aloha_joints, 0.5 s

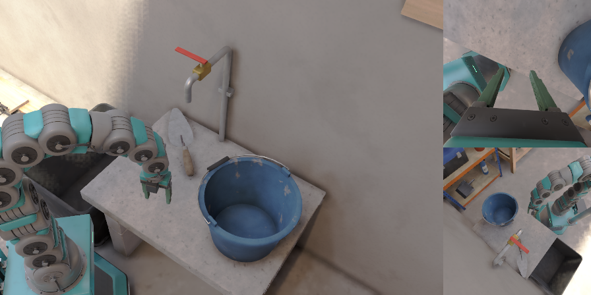R joints -10 -2 -2 29 10 23 120, 381 94 177, 0 9 -100, 91 -41 -3, 56. Torso joints 187. Camera 371 -659 1298, 16 63 -76, 98 -19 5
[-0.172, -0.032, -0.039, 0.510, 0.177, 0.394, 2.092, 0.70, 0.187]

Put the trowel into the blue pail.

[-0.440, 0.028, -0.048, 0.507, 0.269, 0.318, 2.128, 0.70, 0.189]
